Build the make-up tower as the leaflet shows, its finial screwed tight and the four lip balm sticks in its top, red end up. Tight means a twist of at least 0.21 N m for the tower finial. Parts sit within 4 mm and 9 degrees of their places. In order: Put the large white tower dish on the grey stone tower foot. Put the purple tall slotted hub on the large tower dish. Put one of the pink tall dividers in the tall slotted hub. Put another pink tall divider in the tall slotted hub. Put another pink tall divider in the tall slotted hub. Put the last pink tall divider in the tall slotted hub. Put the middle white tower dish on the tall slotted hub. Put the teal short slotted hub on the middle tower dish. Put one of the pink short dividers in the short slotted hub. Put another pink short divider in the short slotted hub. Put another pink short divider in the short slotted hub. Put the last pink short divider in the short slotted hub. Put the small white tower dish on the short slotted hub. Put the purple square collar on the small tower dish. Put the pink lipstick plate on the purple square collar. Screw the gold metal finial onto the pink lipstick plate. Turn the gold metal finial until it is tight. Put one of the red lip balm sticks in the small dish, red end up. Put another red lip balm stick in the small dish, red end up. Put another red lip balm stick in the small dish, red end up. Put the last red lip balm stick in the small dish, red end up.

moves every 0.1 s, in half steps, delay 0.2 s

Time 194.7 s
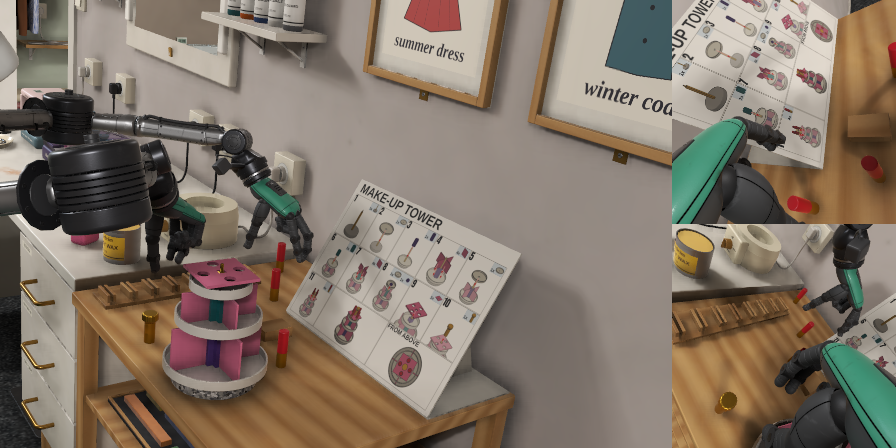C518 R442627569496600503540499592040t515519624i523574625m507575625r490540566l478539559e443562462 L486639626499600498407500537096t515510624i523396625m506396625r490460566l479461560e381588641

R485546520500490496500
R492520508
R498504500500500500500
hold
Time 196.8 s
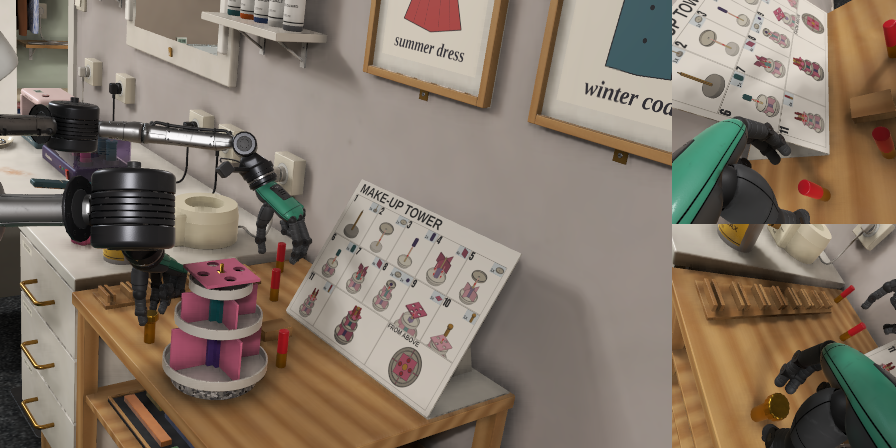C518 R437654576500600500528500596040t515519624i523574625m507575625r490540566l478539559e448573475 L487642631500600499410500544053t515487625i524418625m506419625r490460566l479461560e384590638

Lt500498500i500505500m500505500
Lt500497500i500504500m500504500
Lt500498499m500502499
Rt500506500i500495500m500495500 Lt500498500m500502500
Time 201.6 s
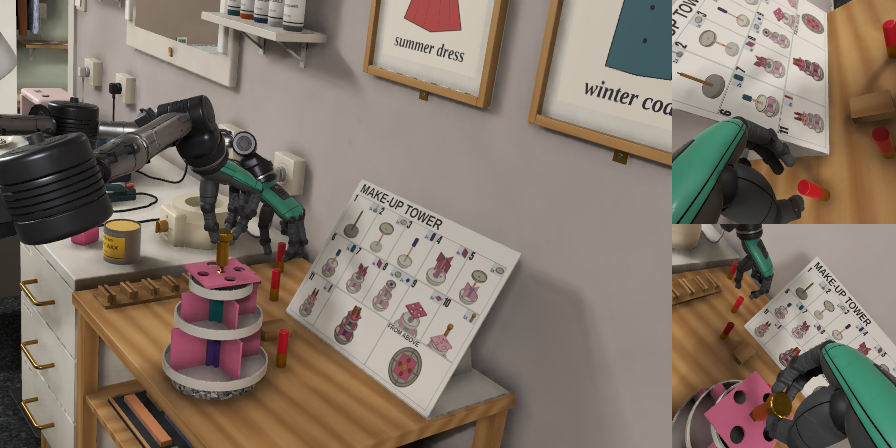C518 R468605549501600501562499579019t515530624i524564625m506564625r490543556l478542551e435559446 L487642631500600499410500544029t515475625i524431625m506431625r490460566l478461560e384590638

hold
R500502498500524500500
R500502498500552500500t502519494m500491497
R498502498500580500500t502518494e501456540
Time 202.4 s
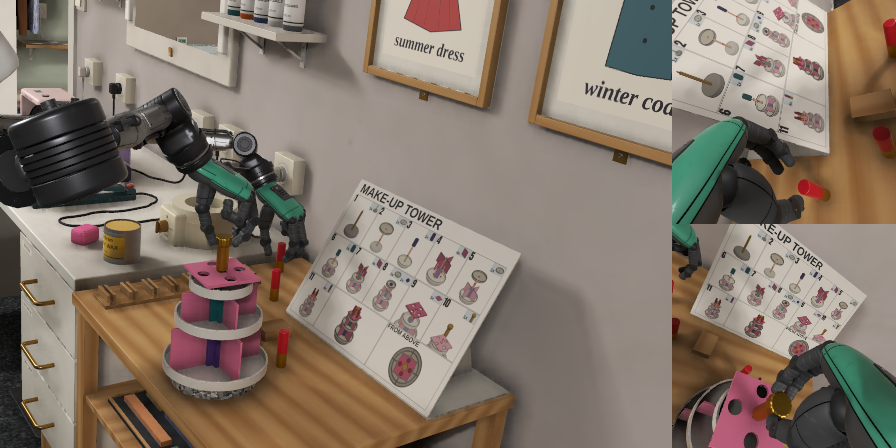C518 R468605549501600502596499527019t515530624i524564625m507564625r490543556l478542551e436552454 L487642631500600499410500544029t515475625i524431625m506431625r490460566l478461560e384590638

R500500500498612498500
R500502500498610498500e499486608
R502502500498610500500e487482602
R502502500500610500500e477480597
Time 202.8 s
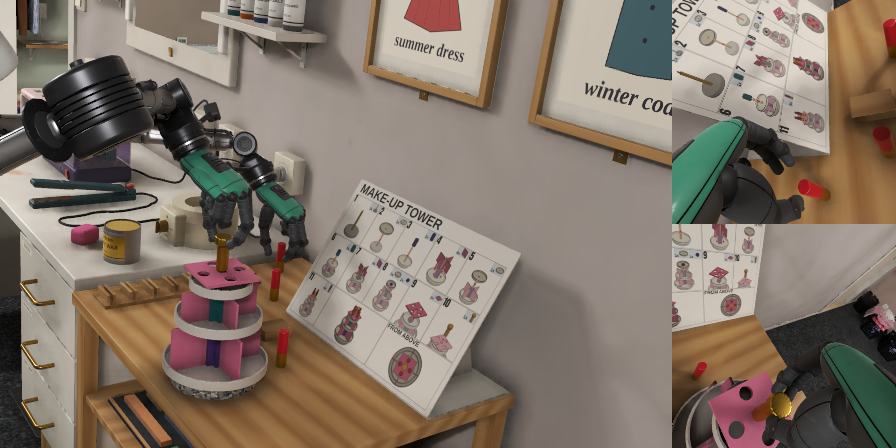C518 R468605549502600501585498448020t515529624i523563625m507564625r490543556l478542551e437544476 L487642631500600499410500544029t515475625i524431625m506431625r490460566l478461560e384590638

R502502500500610500500i499492497m499493497
R502500500500608500500e500522568
R504502500500608500500e500524556
R502502498500610500500e494514554
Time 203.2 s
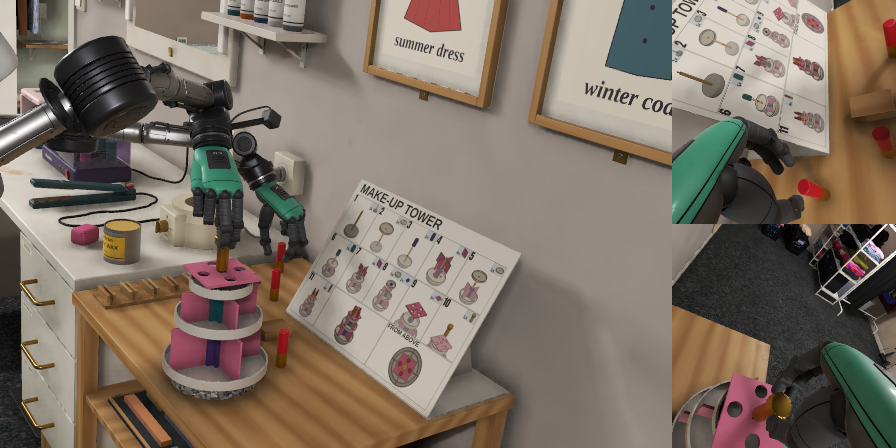C518 R468605550502600499521499402020t514529624i524563625m506564625r490543556l478542551e435542495 L487642631500600499410500544029t515475625i524431625m506431625r490460566l478461560e384590638

R502502498500610500500e487506544
R504500498500608500500e495510524
R504500498502608500500e518522489
R504502498502610500500t505517495m500492497e538536449
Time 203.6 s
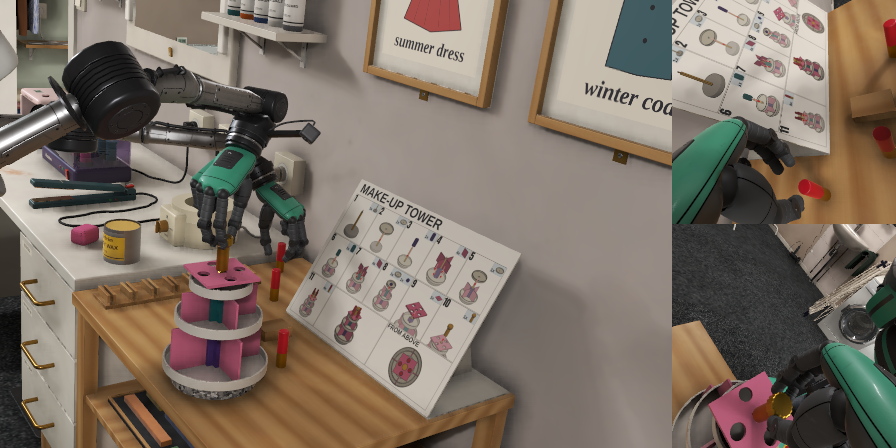C518 R469605549501600497444499417020t513529624i524563625m506564625r490543556l478542551e433545506 L487642631500600499410500544029t515475625i524431625m506431625r490460566l478461560e384590638

R504502496502610498500e546536419
R502502496502610500500
R502502496502610500500e517500399
R502502496502610498500e509500386
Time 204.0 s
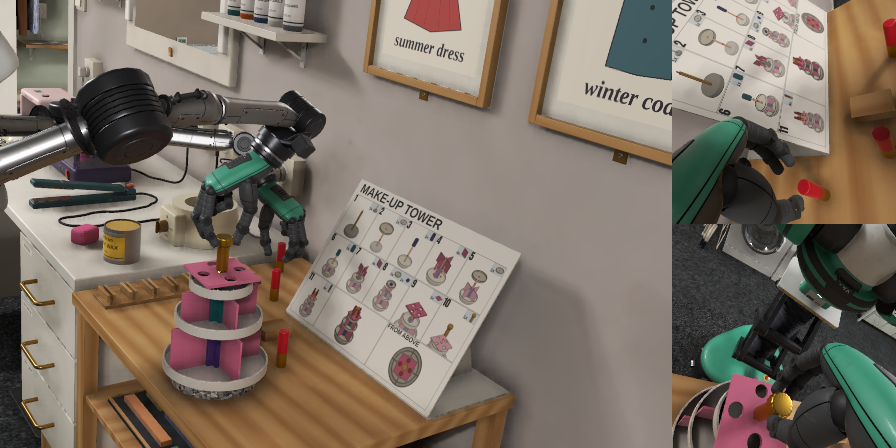C518 R469606549500600497401500483020t514530624i524564625m506565625r490543556l478542551e439551498 L487642631500600499410500544029t515475625i524431625m506431625r490460566l478461560e384591638

R502500496502608498500
R502500496504590500500e491500396
R502500496504568500500e492508418
R502500496502538500500
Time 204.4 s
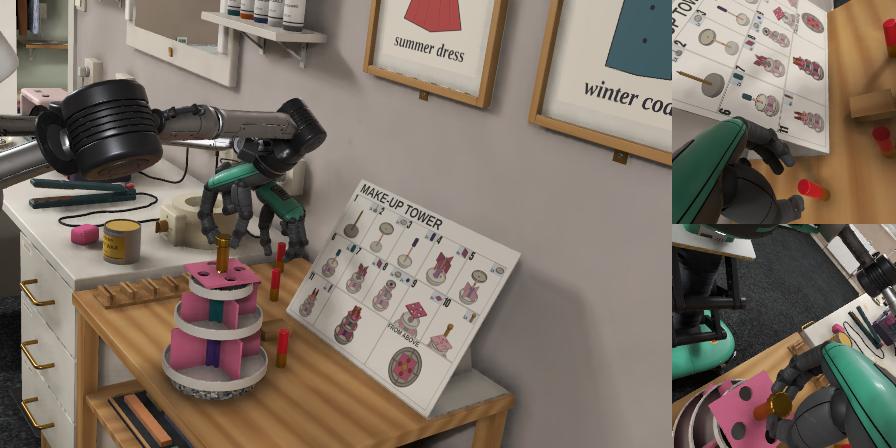C518 R469606549499600498418501558020t515530624i524564625m506565625r490543556l478542551e441550477 L487642631500600499410500544029t515475625i524431625m506431625r490460566l478461560e384591638

R502500496502514498500
hold
hold
R502500498500496498500t503512497i498493498m500493498
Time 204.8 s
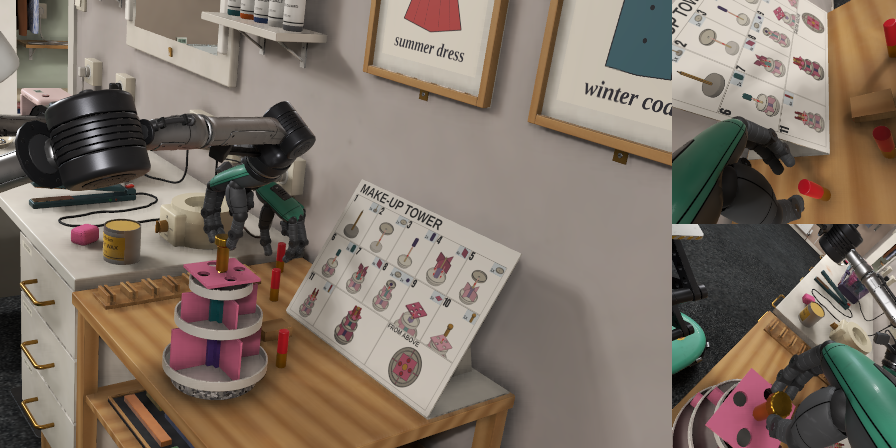C518 R469606549499600499434500575020t515530624i524564625m506565625r490543556l478542551e440551467 L487642631500600499410500544029t515475625i524431625m506431625r490460566l478461560e384591638

R502500498500488498500t501504499i499497499m500498499
R500500498500468498500t500499500i500501500m500501500
R500500498500448498500t500499500m500501500
R502498500500424498500t500498500i500501500m500502500
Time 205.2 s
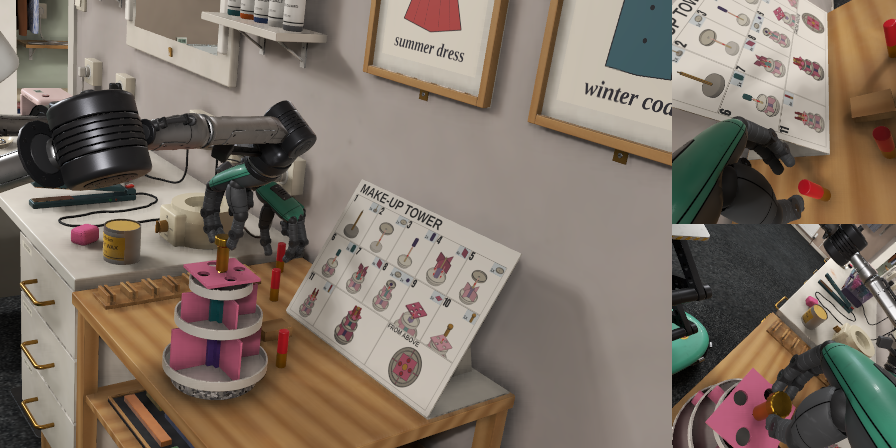C518 R469606549500600499430500571021t515529624i524565625m506565625r490543556l478542551e440551467 L487642631500600499410500544029t515475625i524431625m506431625r490460566l478461560e384590638

R502498502500406500500t500498500i500502500m500502500
R500498504500396500500t500494500i500506500m500505500r500499501l500499501
R498498502498396500500t500494500i500506500m500506500r500499502l500500503e495508590
R498498502498404500500i500504500m500503500r500498506l501498505e482488583
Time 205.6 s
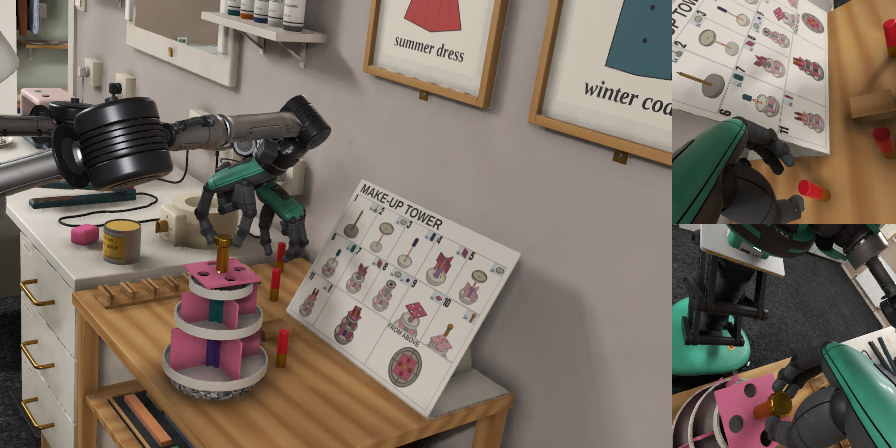C518 R469605549501600499402501520026t515527624i524567625m506568625r490543556l478542551e443555481 L487642631500600499410500544029t515475625i524431625m506431625r490460566l478461560e384590638

R498498502498414500500r500499504l501499503e464460577
R498498500500414498500r500498506l501498504e452440573
R500498498500406498500r500499505e454446555
R500498498500398498500l501499503
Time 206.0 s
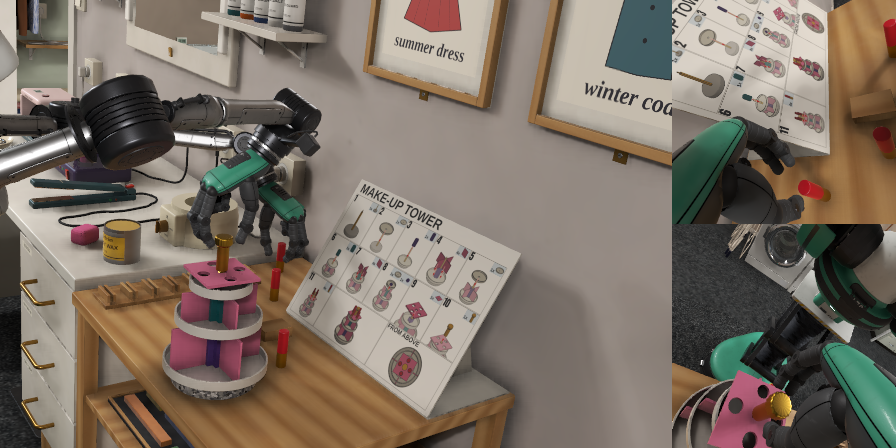C518 R469605549501600499412500452036t515522624i524572625m506572626r490541561l478540555e440553499 L487642631499600499410500544029t515475625i524431625m506431625r490460566l478461560e384590638

R500498498498396500500l500500502
R502498500498396500500
R502500500500396498500
R500498500500394498500
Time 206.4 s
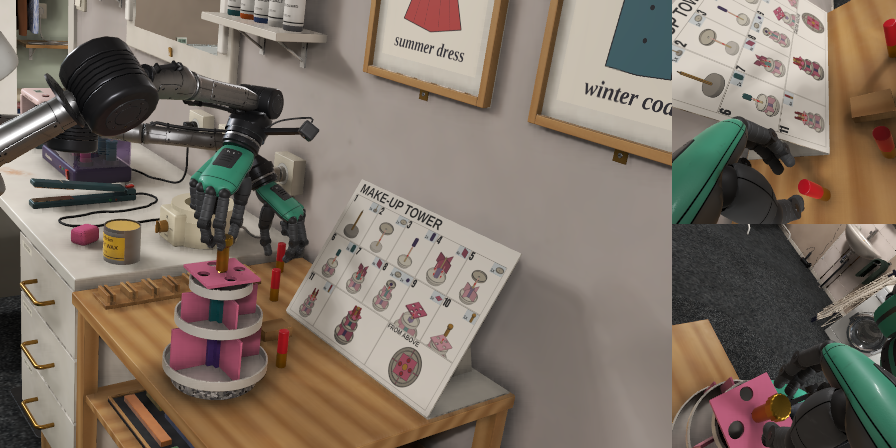C518 R469605549501600499468500405036t515522624i524572625m506572626r490540565l479539559e433544505 L487642631499600499410500544029t515475625i524431625m506431625r490460566l478461560e384590638

R498498500500394500500
R498498500500404500500e506488436
R498498500500424500500
R500500500500448500500
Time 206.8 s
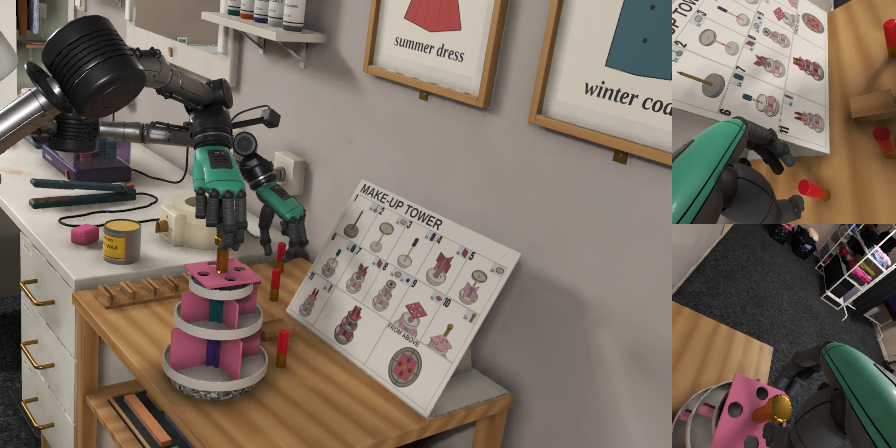C518 R469605549501600500543499410036t515522624i524572625m506572626r490540566l479539559e431537496 L487642631500600499410500544029t515475625i524431625m506431625r490460566l478461560e384590638

R500498502500476500500
R498498502r500500501
R498498500500500500500
hold
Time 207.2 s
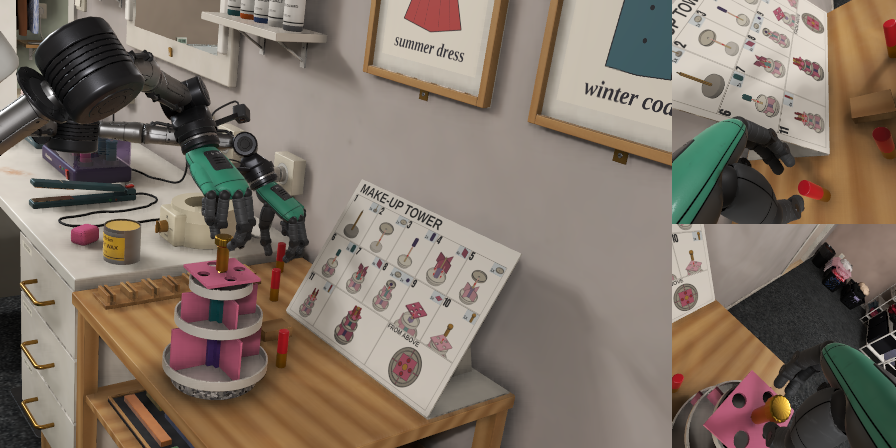C518 R469605549501600500570499428036t515522624i524572625m506572626r490540566l479539559e432536487 L487642631500600499410500544029t515475625i524431625m506431625r490460566l478461560e384590638

hold
hold
R500502500500498500500t500502500i500498500m500497500
R498502498500494500500t500505500i500495500m500495500
Rm500495500
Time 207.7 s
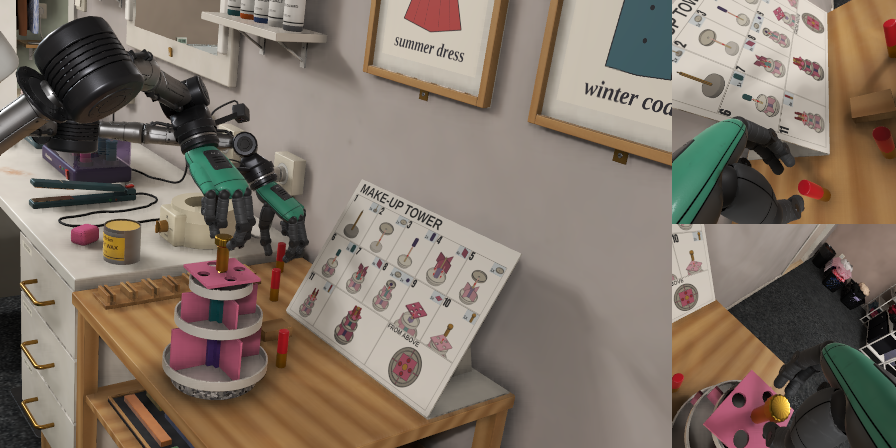C518 R469605549501600500570499428036t515522624i524572625m506572626r490540566l479539559e431536487 L487642631500600499410500544029t515475625i524431625m506431625r490460566l478461560e384590638

Rt500504500i500495500m500494500
Rt500499500i500495500m500494500
Ri500495500m500494500
R500500500i500495500m500494500
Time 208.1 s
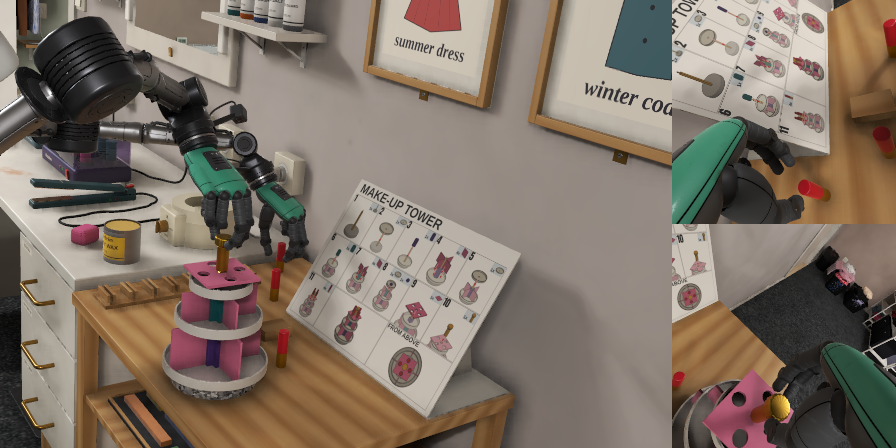C518 R469605549501600500571499430027t515525624i524567625m506567626r490540566l479539559e431536486 L487642631500600499410500544029t515475625i524431625m506431625r490460566l478461560e384590638

Ri500495500m500499499
Ri500495500
R498500502500504500500t500505499i499498499m500496498r500500499
R498500502500524500500t501511498i499496498m500493498r500500497l500501498
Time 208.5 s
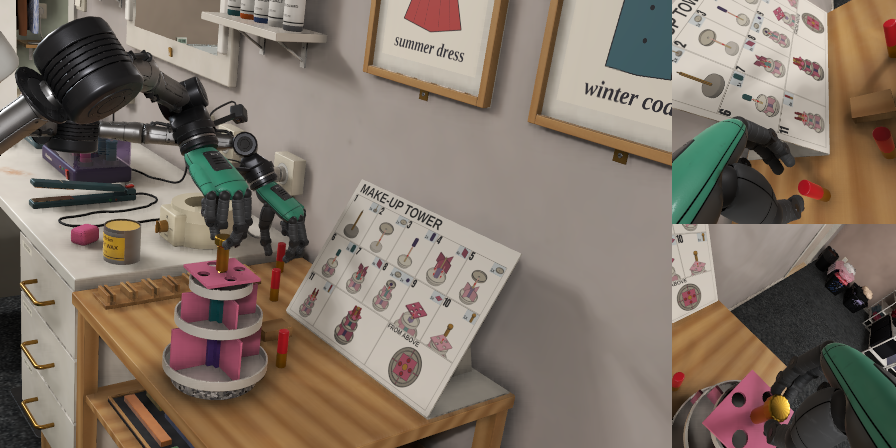C518 R469605549501600500571499430023t515524624i524562626m506562626r490540566l479539559e431536486 L487642631500600499410500544029t515475625i524431625m506431625r490460566l478461560e384590638

R500500500500550500500t501516496i498493497m499490497l501500497
R500500500500576500500t502516496i498492497m499490496r500500497l501501497
R500500502500596500500t502517495i499492497m499490496r500500497l501501498
R500498502502606500500t502516496l500500498
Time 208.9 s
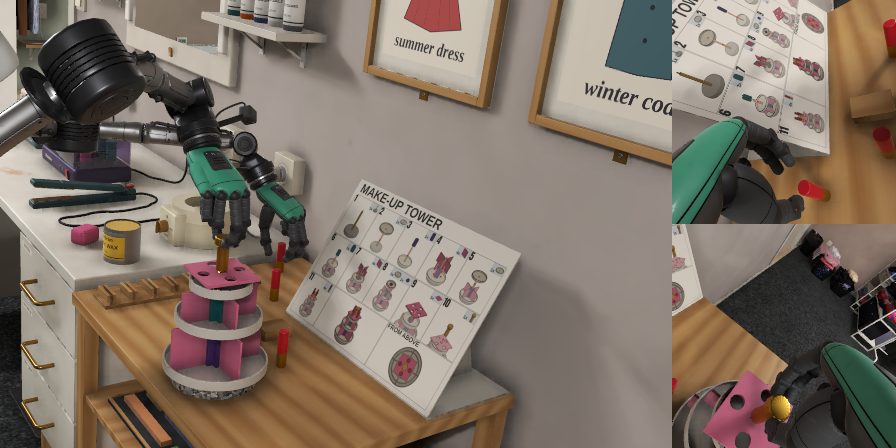C518 R469605549501600500557499418020t515526624i524561625m506561625r490540564l479540558e432537490 L487642631500600499410500544029t515475625i524431625m506431625r490460566l478461560e384590638

R500498500502608498500r500500497l500500498e509530548
R500500500500608500500m500489496l500500498e503524540
R500500500500608500500i498493498r499500497l500501498e499516532
R502500502500608500500
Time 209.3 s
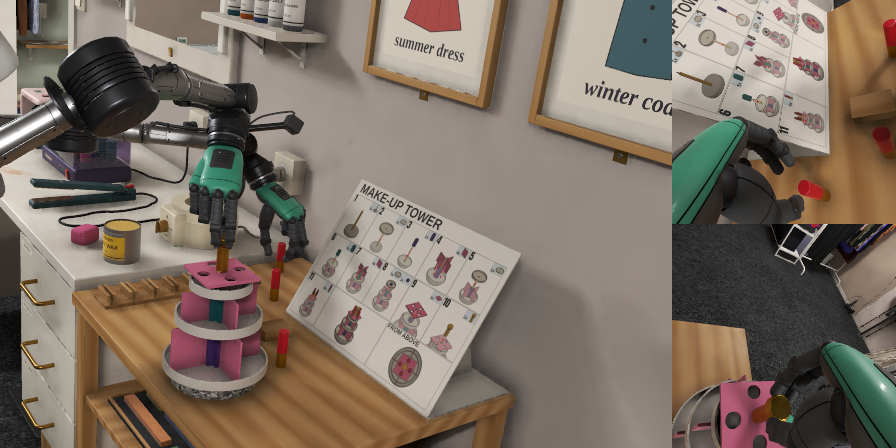C518 R468605549502600500486500401019t514527624i524560625m506561625r491540561l479540555e434543501 L487642631500600499410500544029t515475625i524431625m506431625r490460566l478461560e384590638

R502500502502608498500r500501498l500501498e525528475
R504500500502608498500e538536445
R504500498502608500500
R504500500502610500500i498491497m500488495r500501499l500501499
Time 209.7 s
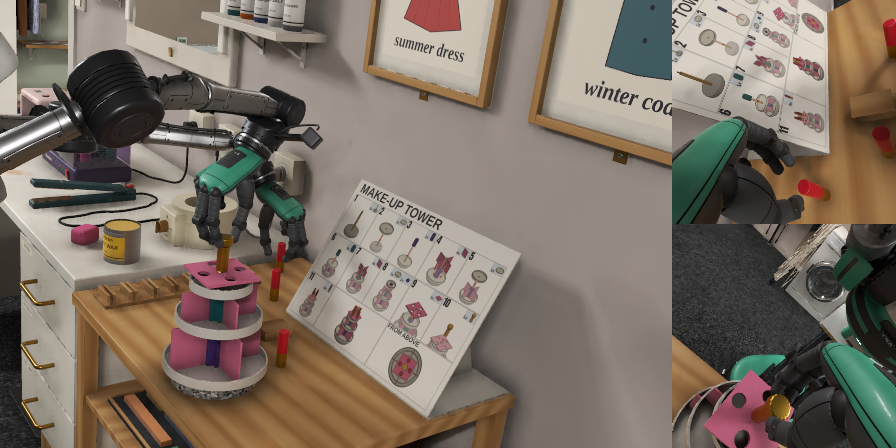C518 R468605549502600499420500440019t515527624i524561625m506561626r490540558l478541553e436548503 L487642631500600499410500544029t515475625i524431625m506431625r490460566l478461560e384590638

R504500500502610498500e511496404
R504500498502610498500e509502388
R504500496502610500500r499501499e502508382
R504500496502608498500
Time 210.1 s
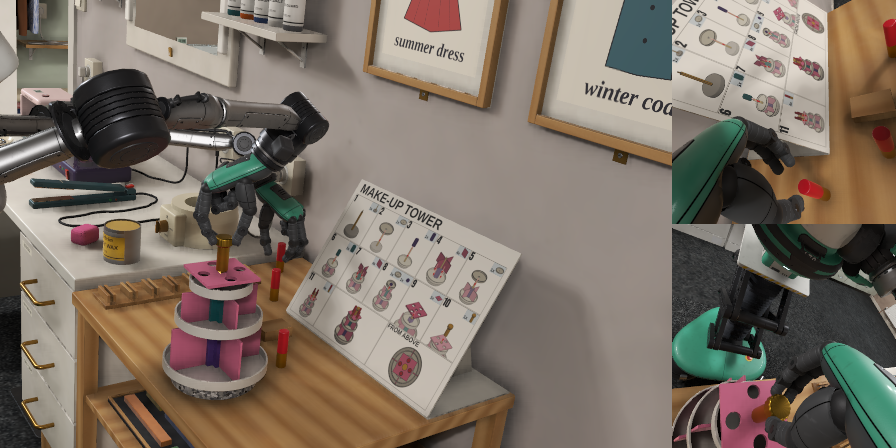C518 R468605549501600498401501516019t515527624i524561625m506561626r490542557l478542551e441550487 L487642631500600499410500544029t515475625i524431625m506431625r490460566l478461560e384591638

R504500496502608498500e475494391
R504500496502610498500e469498397
R504500494504606498500e469504411
R502500494504588498500e470496437
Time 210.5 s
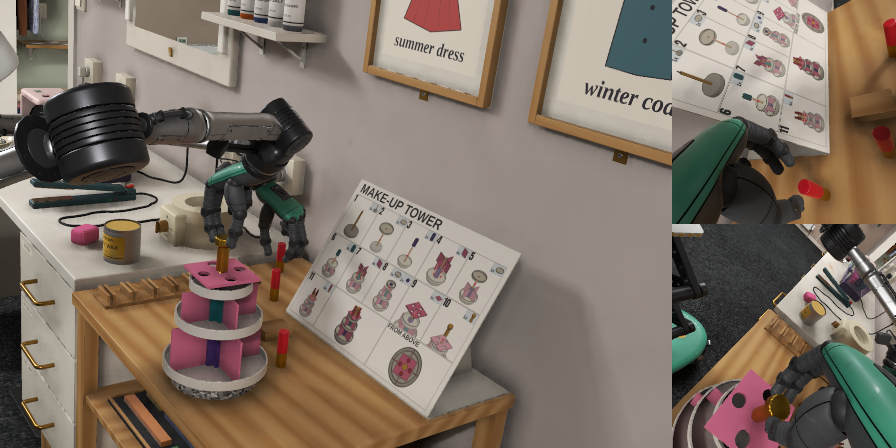C518 R468605550500600498442502582019t515527624i524561625m506561626r490542556l478542551e438550465 L487642631500600499410500544029t515475625i524431625m506431625r490460566l478461560e384590638

R502500496502566498500e477494461
R500500498500536498500i499492498
R500500496500512498500
hold
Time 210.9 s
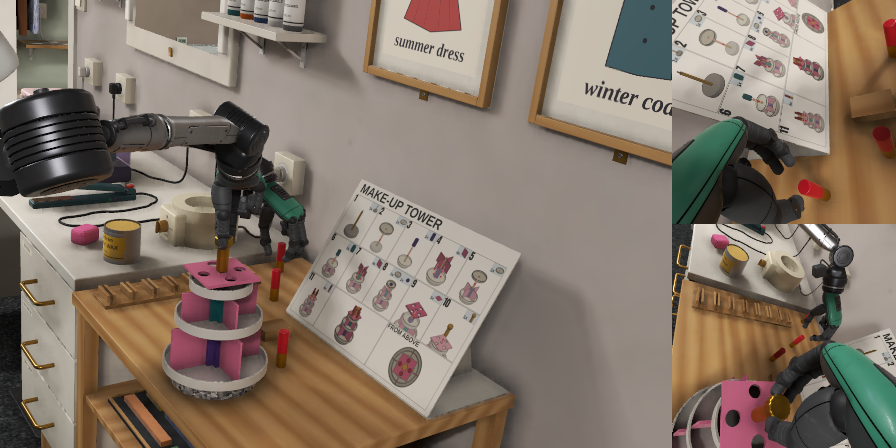C518 R469605549500600500503500600019t515527624i524561625m506561626r490542556l478542551e433549451 L487642631500600499410500544029t515475625i524431625m506431625r490460566l478461560e384590638

hold
R500500496500496500500t501511497i499494498m499491496
R500500496500488500500t500504499i500498499m500497498
R500500496500470498500t500499500i500501500m500501500
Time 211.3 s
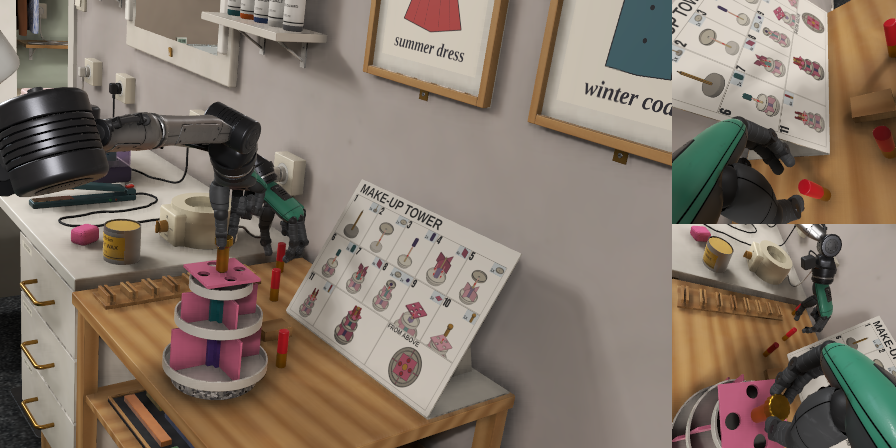C518 R469605550500600500509500600019t515527624i524561625m506561626r490542556l478542551e432549450 L487642631500600499410500544029t515475625i524431625m506431625r490460566l478461560e384590638

R500500496500450498500t500499500i500501500
R500500496498426500500t499498500i499501500m500501500
R500500498498406500500t500497500i499501500m500502500
R500502498500398500500t500494500i499506499m500506499r500499501l500499501
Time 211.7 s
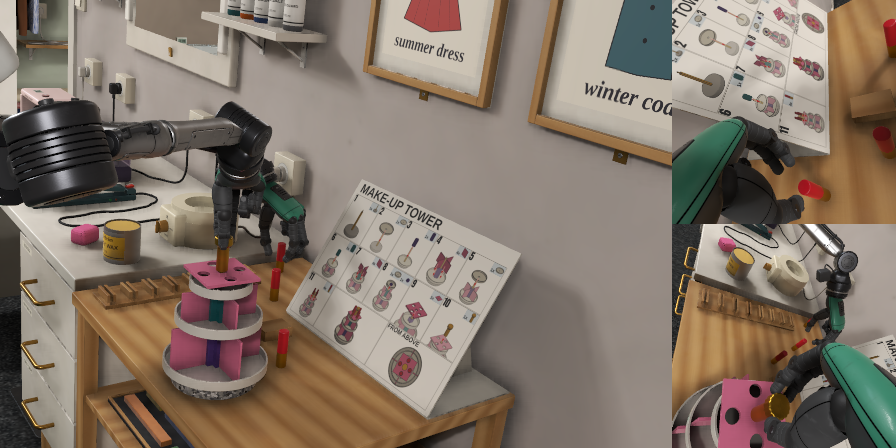C518 R469605549500600500488500599022t516526624i525564626m506563626r490542556l478542551e435552452 L487642631500600499410500544029t515475625i524431625m506431625r490460566l478461560e384590638

R500500498500396500500t500494500i499509499m500510499r500497503l500500503
R500500500500396500500t500497500i500509499m500510499r500498506l500499504
R500500502498398500500i500503500m500504500l501498506e515508604
R500500502498398500500t500501500m500499500l501498503
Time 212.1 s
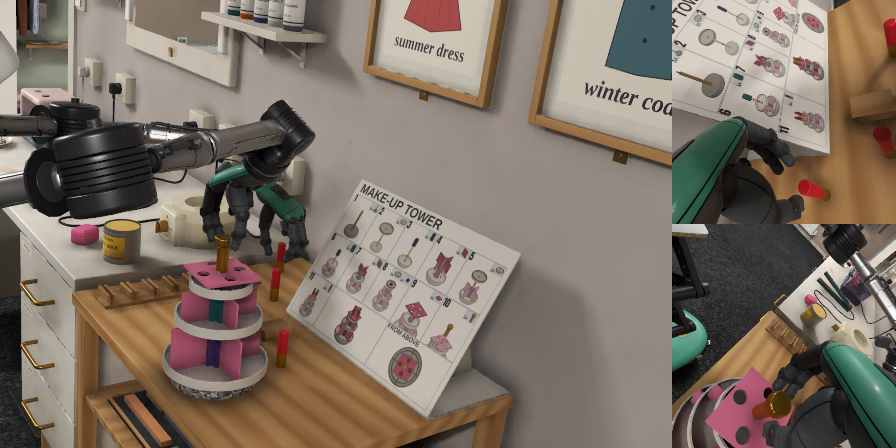C518 R469606549501600500425501567034t515521624i524570625m506570625r490541557l478542552e443559467 L487642631500600499410500544029t515475625i524431625m506431625r490460566l478461560e384590638

R500498500498400498500r500500502
R498500500498408498500i500499500r500500502l500500502e486484580 Le500504500
R498500500498420498500e466442575
R500498500498422498500r500500502e450424578
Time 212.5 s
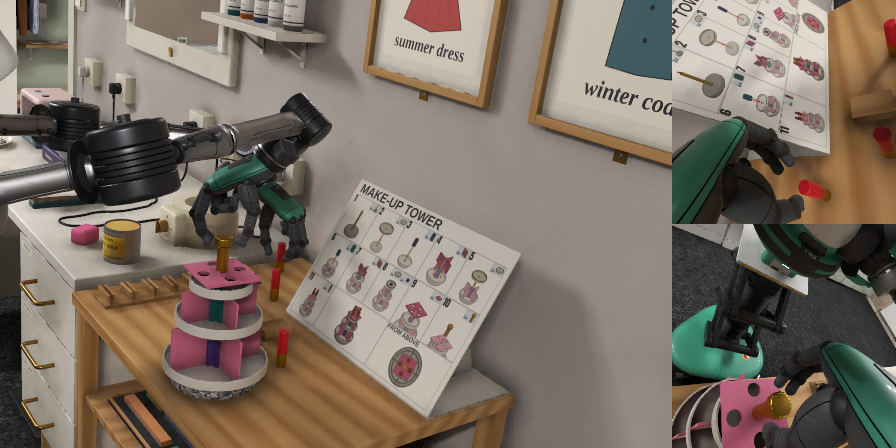C518 R469606549501600500400501497037t515521624i524573625m506573625r490540562l478540557e445561487 L487642631500600499410500544029t515475625i524431625m506431625r490460566l478461560e384590638

R502496498498414498500r500500502e444432572
R500496498498404498500l501499501
R500498498498398498500
R502498498500396498500
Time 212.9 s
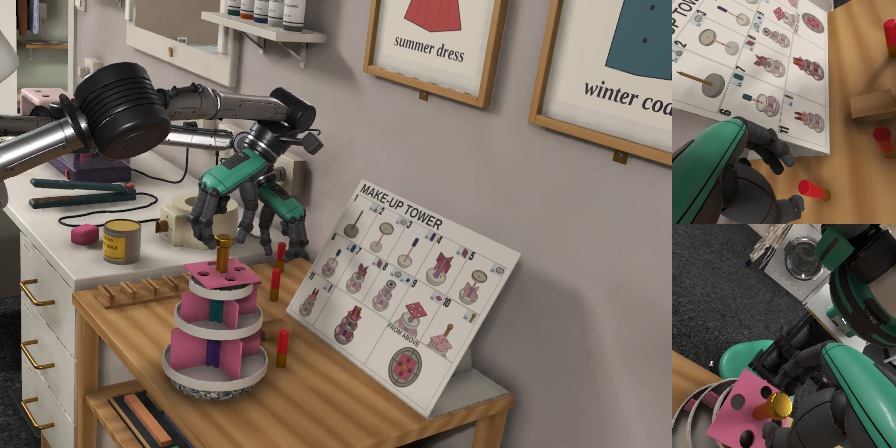C518 R469605549501600500420501440037t515521624i524573625m506573625r490540565l478540559e437548503 L487642631500600499410500544029t515475625i524431625m506431625r490460566l478461560e384591638

R502498498500396498500
R500498500500396498500e485462472
R498498502498398498500
R498498500498404500500
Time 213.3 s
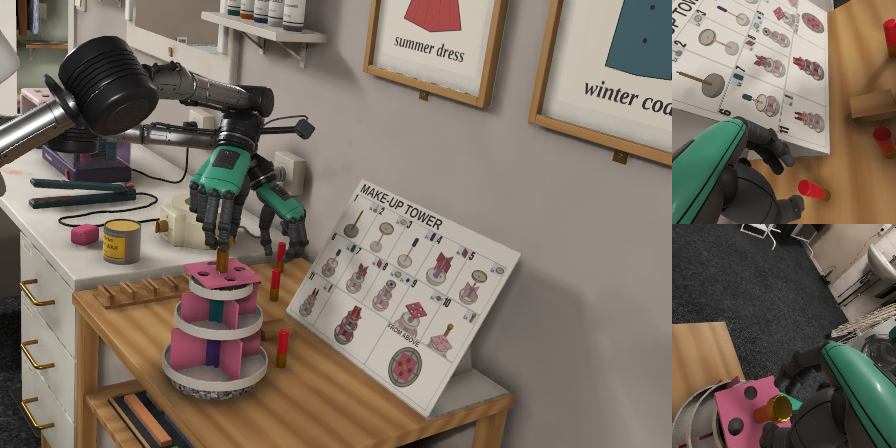C518 R469605549501600500483501401037t515521624i524573625m506573625r490540566l479539560e433542502 L487642631499600499410500544029t515475625i524431625m506431625r490460566l478461560e384591638

R500500500500420500500e491476452
R500498500500442500500
R498500500500470500500
hold
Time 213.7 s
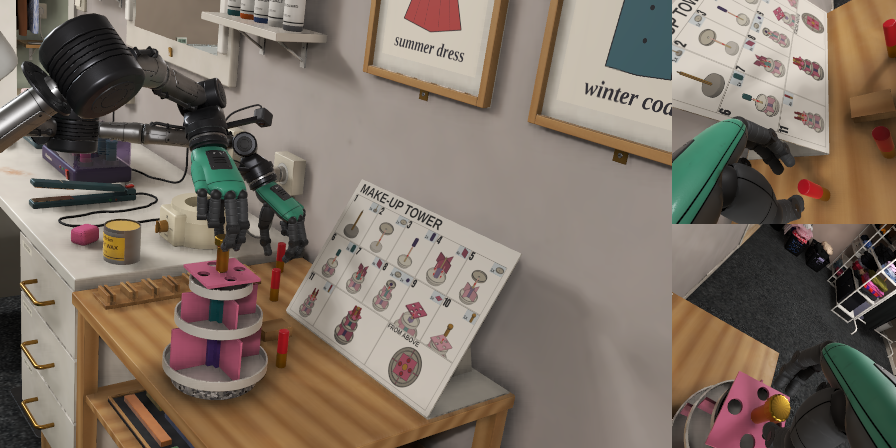C518 R469605549501600500550500414037t515521624i524573625m506573625r490540566l479539560e430535493 L487642631500600499410500544029t515475625i524431625m506431625r490460566l478461560e384591638

R500498500
hold
Rt500503500i500497500m500496500
Rt500504500i500496500m500495500
Ri500496500m500495500
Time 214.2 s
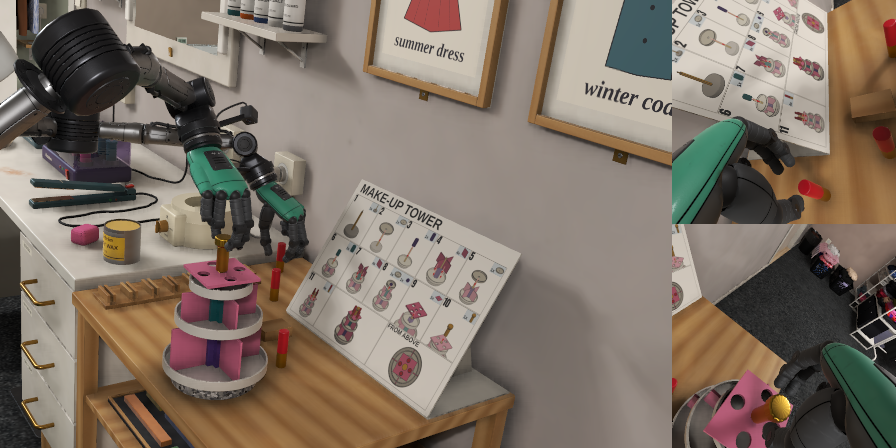C518 R469605549501600500562499421037t515521624i524573625m506573625r490540566l479539560e430535490 L487642631500600499410500544029t515475625i524431625m506431625r490460566l478461560e384591638

Rt500503500i500496500m500495500
Rt500503500i500496500m500495500
Rt500503500i500496500m500495500
Rt500498500i500496500m500495500
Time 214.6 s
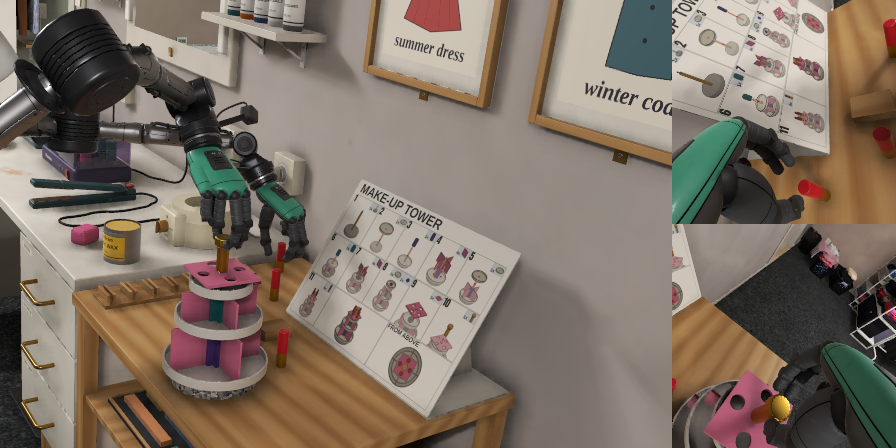C518 R469605549501600500561499421028t515525624i524568625m506567625r490540566l479539560e430535490 L487642631500600499410500544029t515475625i524431625m506431625r490460566l478461560e384591638

Ri500496500m500495500
Ri500496500m500500499
Ri500496500m500501499
Ri500495500
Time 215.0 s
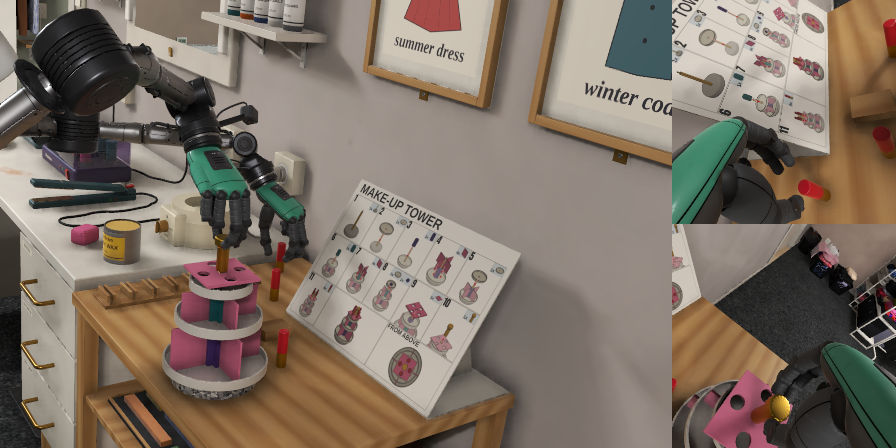C518 R469605549501600500561499421024t515524624i524563625m506562626r490540566l479539560e430535490 L487642631500600499410500544029t515475625i524431625m506431625r490460566l478461560e384591638

Rt500505499i499498499m500497499
Rt500511498i499496498m500494498r500501498l500500498
Rt501515497i498494498m500492498r500500497
R498500500500508500500t501511498i499495498m500494498l501500497
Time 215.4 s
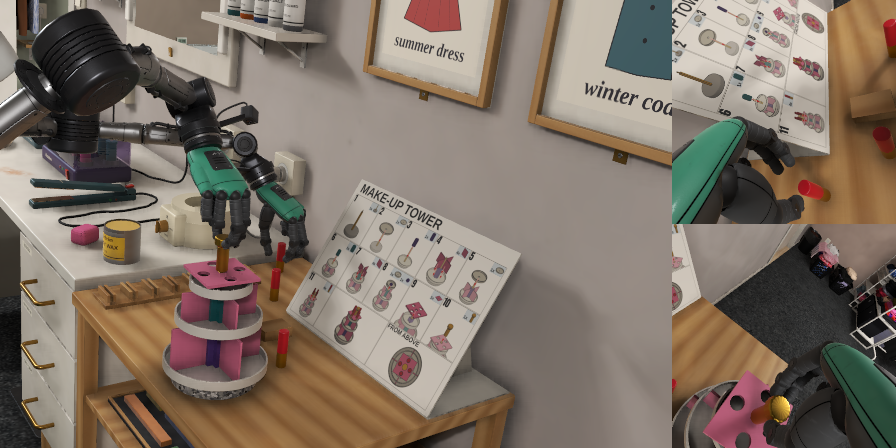C518 R469605549501600500561499421023t515524624i524561626m506563625r490540566l479539560e430535490 L487642631500600499410500544029t515475625i524431625m506431625r490460566l478461560e384591638

R498500500500530500500i499494498m500494498r500500497
R500500502500556500500r500500497l501501497e517528532
R500500502500582500500m499493498
R500500502500600500500t501512497i499493498m499492497r500500497l500500498
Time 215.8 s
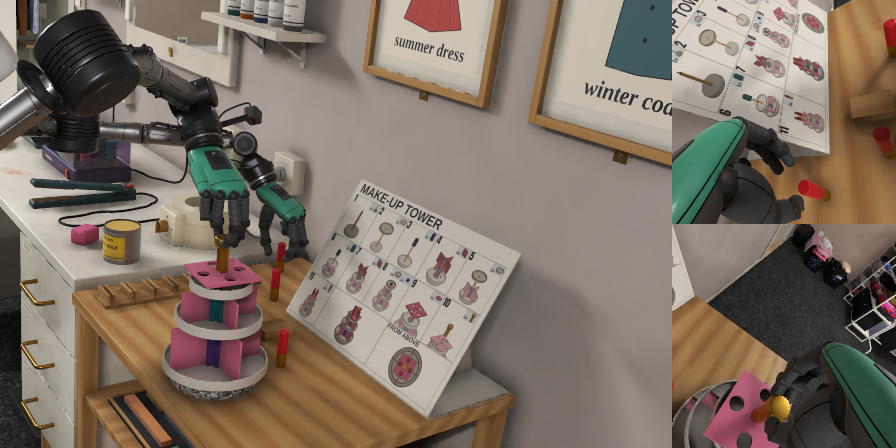C518 R469605549501600500553500415020t515526624i524561625m507562625r490540563l479539557e430535492 L487642631500600499410500544029t515475625i524431625m506431625r490460566l478461560e384591638

R498500502500606500500t502514497i499492498m499491497l500500498
R500500502500608500500t503515496m500490496r500501497l500500498e507530538
R500500500500610500500i498492497l500501498e501518532
R500500502502610498500r500501498
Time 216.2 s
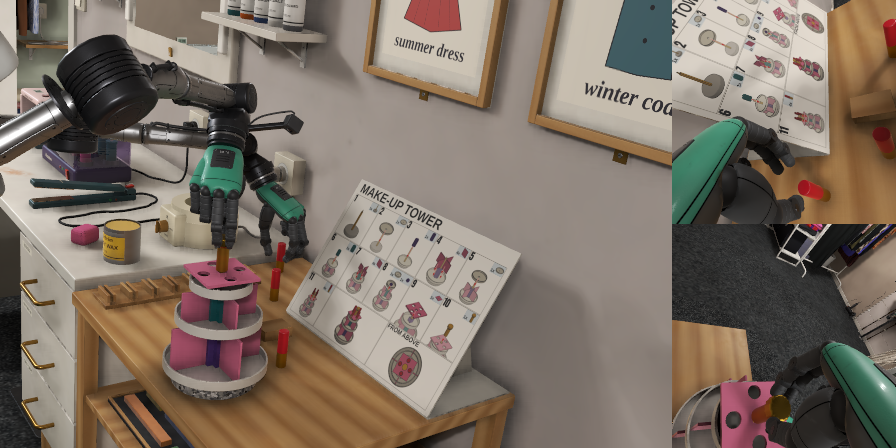C518 R469605549501600500488500401019t514527624i524561625m506562625r490540559l479540554e434543501 L487642631500600499410500544029t515475625i524431625m506431625r490460566l478461560e384591638

R502502502502608498500r500501499l500501499e525528479
R504502500502608500500e538538449
R504500500502610500500
R504500500502610500500i498491497r500501499l500501499e520504419
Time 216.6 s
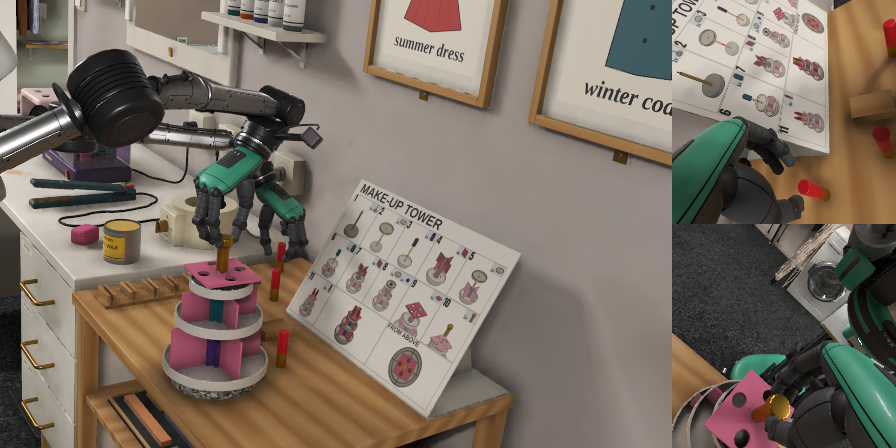C518 R468605549502600499420501439019t516528624i524561625m506562625r490541557l478541552e436548503 L487642631500600499410500544029t515475625i524431625m506431625r490460566l478461560e384591638

R504500500502610498500e513498404
R504502498502610498500e509504388
R504500498502610500500
R504500498502610500500e487498386
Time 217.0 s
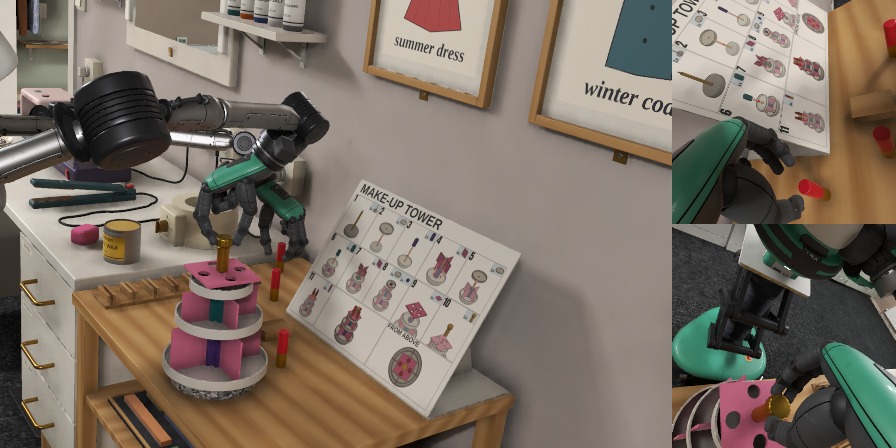C518 R468605549501600498401501515019t516528624i524561625m506562625r490542556l478542551e441550487 L487642631500600499410500544029t515475625i524431625m506431625r490460566l478461560e384591638

R504500498502610498500e477498389
R504500496502610498500e471500397
R504502496502610498500e467502409
R502500496502602498500e464490431
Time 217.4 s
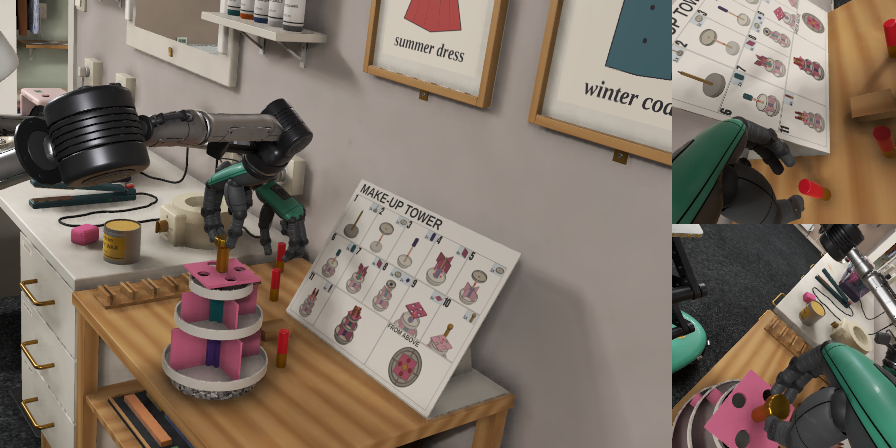C518 R468605549500600498442502582019t516528624i524561625m506562625r490542556l478542551e439550464 L487642631500600499410500544029t515475625i524431625m506431625r490460566l478461560e384591638

R502500496504582498500t500513496i499491497r499501500e469486457
R502500498502556498500
R500500496502528498500
hold
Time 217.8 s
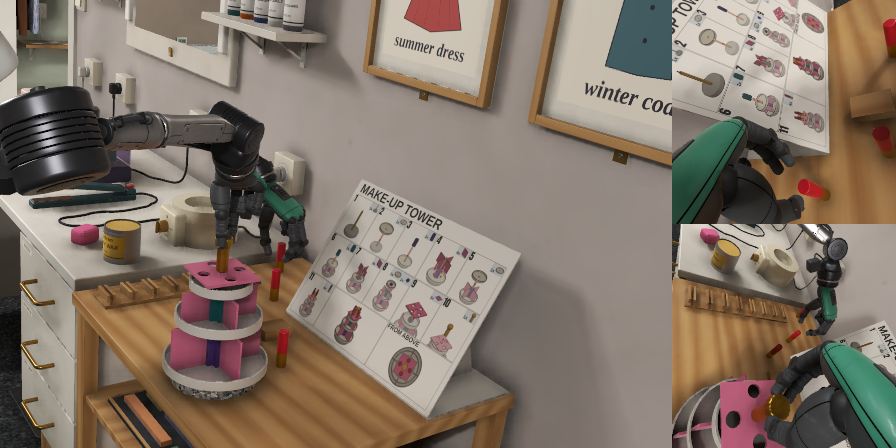C518 R469605550500600500510500599019t516528624i524561625m506562625r490542556l478542551e432548451 L487642631500600499410500544029t515475625i524431625m506431625r490460566l478461560e384591638

R502500496
hold
Rt500509498i499495498m499493497
R502500496498494500500t500502500i500499500m500498500
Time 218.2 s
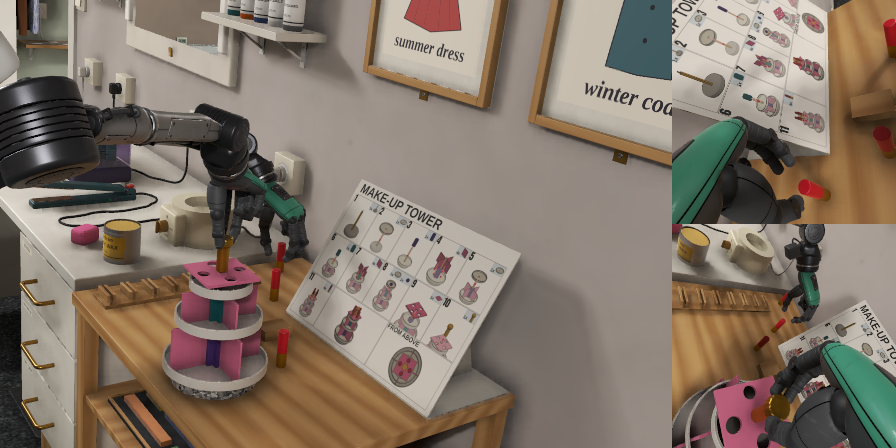C518 R469605550500600501523499597019t515527624i524561625m506562625r490543556l478542551e430546450 L487642631500600499410500544029t515475625i524431625m506431625r490460566l478461560e384591638

R502500496498484500500t500499500i500501500m500501500
R500500496500466500500t500498500i500501500m500501500
R500502496500444500500t500498500i500502500m500502500
R500502498500418500500t500497500m500502500
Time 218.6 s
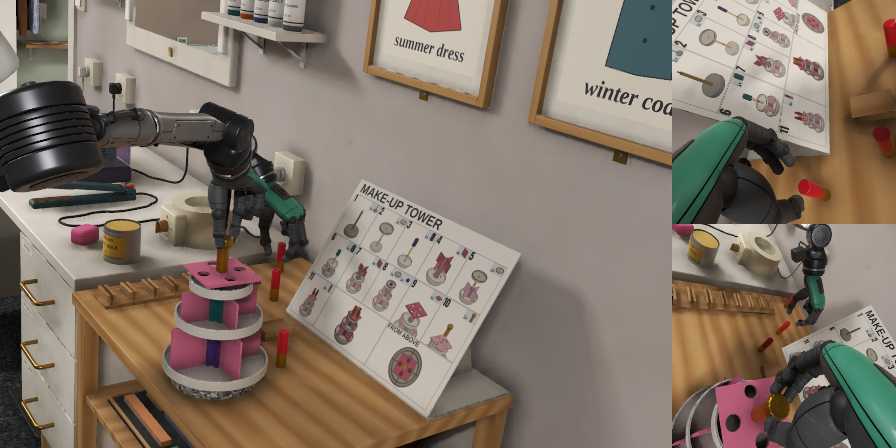C518 R469605549500600500514500599022t516526624i525563626m506563626r490543556l478542551e431547450 L487642631500600499410500544029t515475625i524431625m506431625r490460566l478461560e384591638

R500500500500400500500t500494500i499508499m500509499r500499502l500499501
R500500500500394500500t500496500i499508499m500509499r500500504l501497503
R500500500500394500500t499498500i499508499r500499504l500499504
R500500500500394500500i499502500m500502500r501497504l501499503
